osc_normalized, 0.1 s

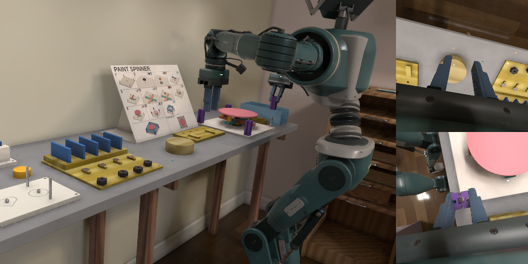R 323 -244 147, -1 48 -88, 100 1 0, 23. L 280 382 179, 0 0 -100, -1 100 0, 34. Base. Camera -315 1342 389, 53 -81 -25, -81 -57 10

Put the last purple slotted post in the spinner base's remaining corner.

[-0.003, 0.001, -0.061, 0.000, 0.003, -0.010, 0.78, 0.000, 0.000, 0.000, 0.000, 0.000, 0.000, 0.39, 0.000, 0.000, 0.000]
